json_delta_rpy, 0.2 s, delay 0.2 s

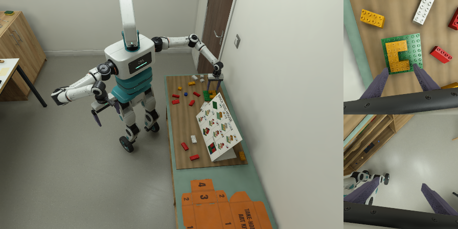R 304 -402 333, 0 0 -100, 0 -100 0, 128. L 463 538 61, 0 0 -100, -68 -74 0, 75. Base. Camera 1095 -690 1336, -42 46 -78, 71 70 3

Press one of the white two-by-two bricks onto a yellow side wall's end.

{"left": {"position": {"x": -49.1, "y": 26.0, "z": -5.3}, "grip": 0.39}}
